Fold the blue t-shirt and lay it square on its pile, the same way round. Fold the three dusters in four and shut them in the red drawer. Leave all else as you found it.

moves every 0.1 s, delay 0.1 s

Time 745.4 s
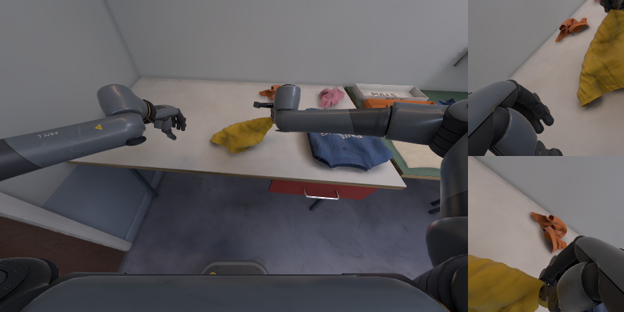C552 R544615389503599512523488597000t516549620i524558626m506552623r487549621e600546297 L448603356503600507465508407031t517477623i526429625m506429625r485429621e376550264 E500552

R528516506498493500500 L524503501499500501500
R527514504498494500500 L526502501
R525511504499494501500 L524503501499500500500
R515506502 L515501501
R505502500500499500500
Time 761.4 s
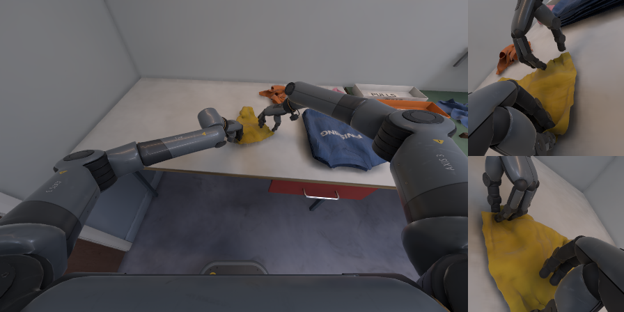C552 R540633397496600502413495549044t517516623i526577625m506577624r485577621e585558305 L501637379506600508436510424000t518456620i525441625m506443624r487448621e415580299 E500552

R499511500
R500511500
R500508500
R500505500
R500505500
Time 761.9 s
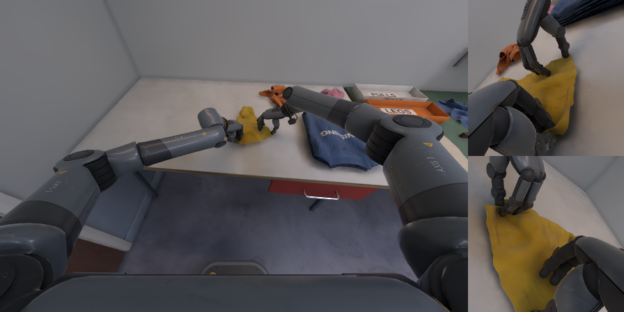C552 R540637397496600502413495549045t517516623i526577625m506577624r485577621e583560306 L501637379506600508436510424000t518456620i525441625m506443624r487448621e415580299 E500552

Rt500501500
L500501501
hold
Rt500505500i500496500m500495500r500496500
R500504500t501514498i499493499m500496499r500495500
R500504500500500501500t502529493i499485497m500493498r500495500
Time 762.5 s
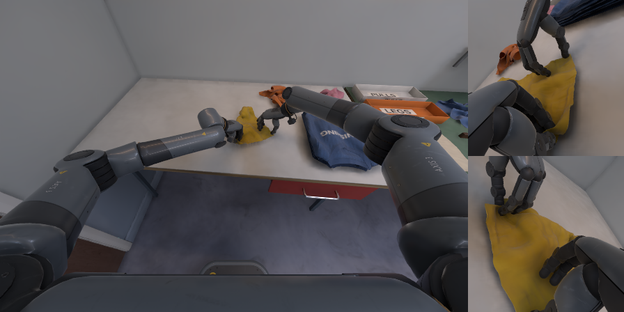C552 R540637398497600502413496549043t517516623i526576625m506576624r485576621e583560306 L501637379506600508436510424000t518456620i525441625m506443624r487448621e415580299 E500552

Rt503536488i498480495m500490497r500495500
R500502500501500502500t503528489i499483495m500490498r500495500
Rt502515494i499489497m500491499r501493500
R501499499501500501500t501507498i499491498r501493500
R501499500501500501500t501501501i499493499m500498501r501494500
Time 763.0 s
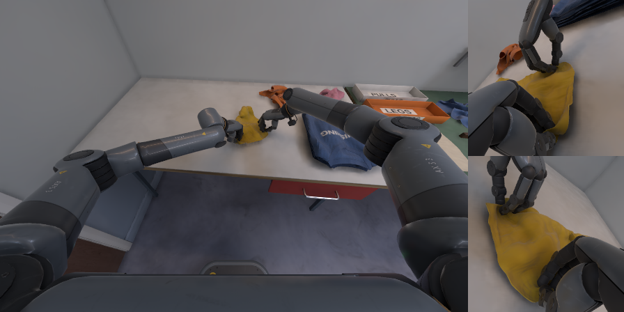C552 R540638397495600503413494549000t518548616i525560622m506563621r486567621e583561305 L501637379506600508436510424000t518456620i525441625m506443624r487448621e415580299 E500552

Rt500497503i500495500r500495500
Rt500494504i500497500m500500502r500495500
Rt500494503i500499500r500496500
Rt500494503i500501501r500497500
Rt500495502r500498500
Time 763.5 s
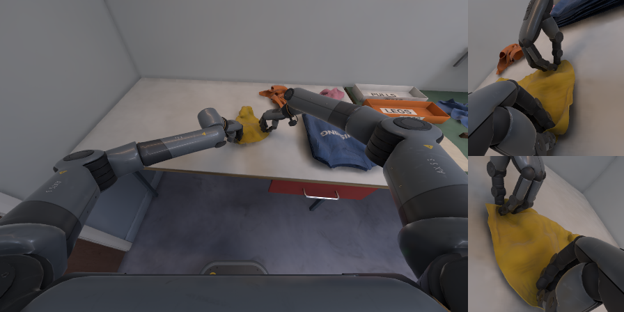C552 R540638397494600504413493549000t518543620i524557623m506561624r486558621e584561305 L501637379506600508436510424000t518456620i525441625m506443624r487448621e415580299 E500552

Rt499495502i500501501r500498500
Rm500499500r500498500
Rt499495501i500501500
R500499499
R500495500499500498500t500496501
R500491500498500497500t500497501
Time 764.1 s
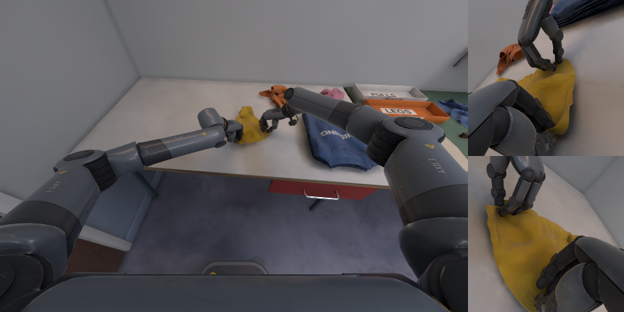C552 R540637397495600503413494549007t517536622i525559624m506560624r487555621e584560305 L501638379506600508436510424000t518456620i525441625m506443624r487448621e415580299 E500552

R499490500498500497500t500494501i500505501m500503501r499509500
R499492500498500497500t500491501i501508501m500507501r499508499
R499494501t500487501i501512501m500512501r499511500
R500495500t500485500i501514500m500515500r499513500
R500496500i501511500r499512500e500494501
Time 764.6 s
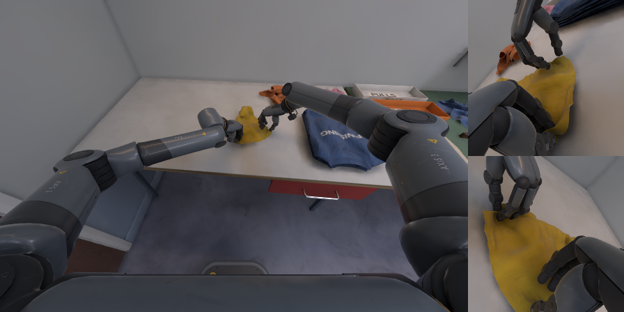C552 R540633397499600501413499549029t517524624i526569625m506570625r486566621e583558306 L501638379506600508436510424000t518456620i525441625m506443624r487448621e415580298 E500552

R500496500r499510500
R500497500500500499500
R500498500
hold
R500499500499500500500
